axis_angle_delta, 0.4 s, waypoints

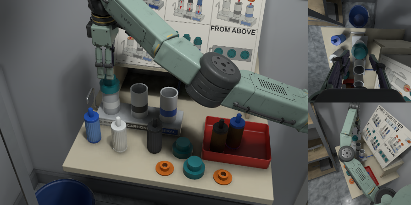R 832 57 200, 0 0 -100, 22 -98 0, 54. Base. Camera 398 799 791, 28 -71 -65, -93 -38 1

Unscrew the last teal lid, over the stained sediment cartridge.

position: 0.1 0.0 -3.5
base: 0.0 0.0 0.0
